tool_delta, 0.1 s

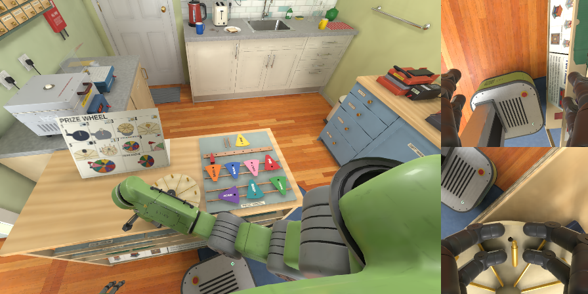R -253 727 204, 0 100 1, -87 -1 50, 19, tips 18 -18 130, 18 17 130, -18 17 131, -18 -17 131. L -412 928 -84, 0 100 0, -4 0 100, 126, tips 18 74 147, 18 -74 147, -18 -74 147, -18 74 147. Base. Head -20 52. Camera 1613, 2 79 62, 100 -2 0

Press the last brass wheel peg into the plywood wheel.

R500500501500500500493t500504500i500495500m500495500r500505500 L500500500
